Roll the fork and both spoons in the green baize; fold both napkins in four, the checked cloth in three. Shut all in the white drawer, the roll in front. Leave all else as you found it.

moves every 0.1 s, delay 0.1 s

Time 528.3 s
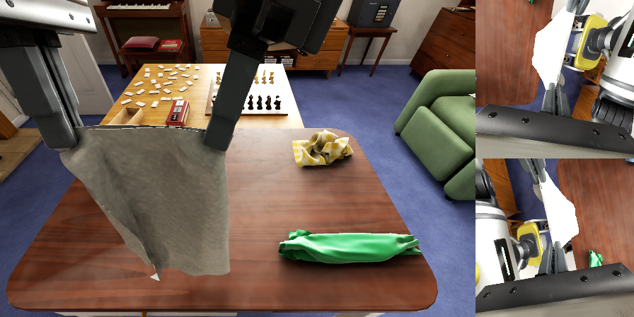C546 R494532284466588468500534594002e579513300 L463532284508594466500466406002e394495274 E500546

hold
hold
hold
hold
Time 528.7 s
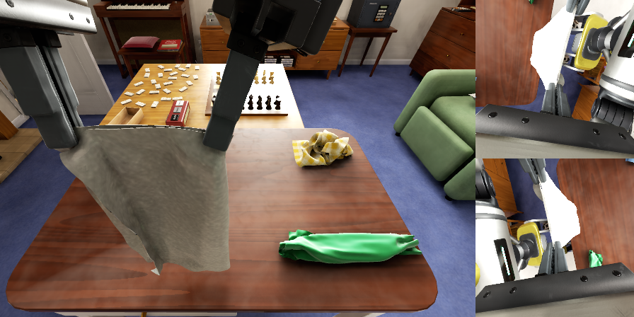C546 R494532284466588468500534594002e579513300 L463532284508594466500466406002e394495274 E500546

hold
hold
R500502501501500500500 L500502501
R500504503 L500504503501500500500
R501508506502500500500 L500508506502500500500
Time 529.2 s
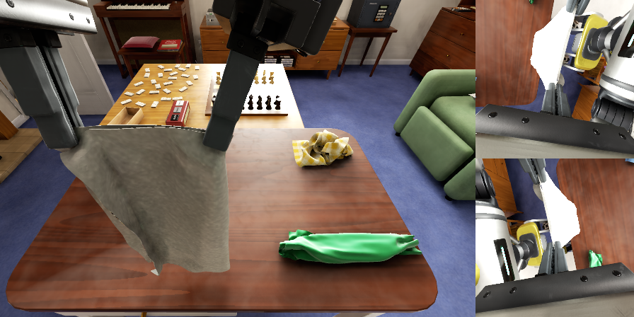C546 R494533285466589468500534594002e579513300 L463533285508594466500466406002e394495275 E500546

R500512509503500500500 L500512508503500500500
R500515511504500500500 L500515511505500500500
R500518513505500500500 L500518513505500500500e499503501
R500519515506500500500 L500519515505500500500
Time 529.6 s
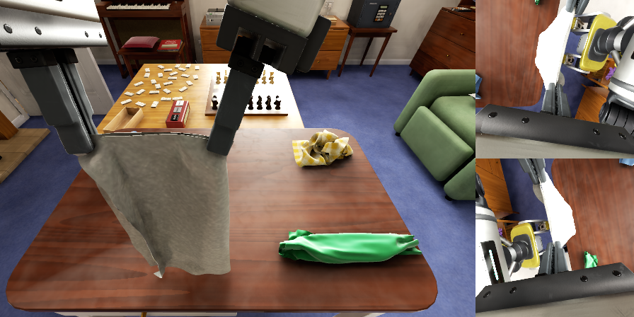C546 R494537288466590472500530595002e580515301 L463537288507595470500470405002e394497275 E500546

R500520517505500500500 L500520517505500500500
R500522519505500500500 L500522519505500500500
R500523520504500500500 L500523520505500500500
R500523521504500500500 L500523521505500500500
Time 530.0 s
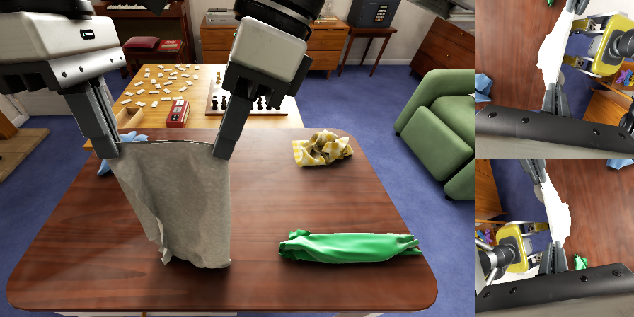C546 R494547296466592480499522598002e581521301 L463547296507597478500478403002e394500278 E500546

R500523522504500500500e503508500 L500523522505500500500
R500523522505500500500 L500523522504500500500
R500523522505500500500 L500523522504500500500e504505507
R500523522504500500500 L500523522504500500500
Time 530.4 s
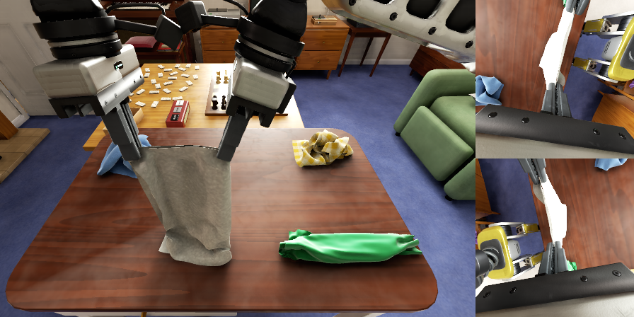C546 R494557306466593485499515599002e581525301 L463557306507598484500484401002e395503281 E500546

R500523521504500500500 L500523521505500500500
R500523521504500500500 L500523521505500500500
R500522521504500500500 L500522521504500500500
R500521521504501500500 L500521520504500500500
